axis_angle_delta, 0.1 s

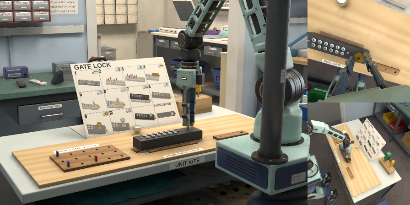R 419 34 975, 0 0 -100, 55 -83 -1, 35. Base. Camera -841 912 1395, 84 -49 -23, -50 -86 0

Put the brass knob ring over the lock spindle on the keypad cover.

position: 0.0 0.0 -0.5; rotation: -0.37 -0.73 0.57 0.1; gripper: 0.0
base: 0.0 0.0 0.0
